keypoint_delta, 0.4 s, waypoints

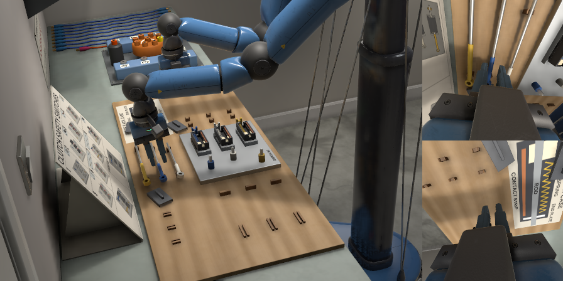R -176 796 1706, 0 100 0, -97 0 -22, 14. L -217 829 1349, 11 99 3, 96 -12 25, 22. Base. Camera 890, -4 50 86, 100 8 0

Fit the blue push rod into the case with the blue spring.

R500500500 L500525499500501500500501500 B500500500
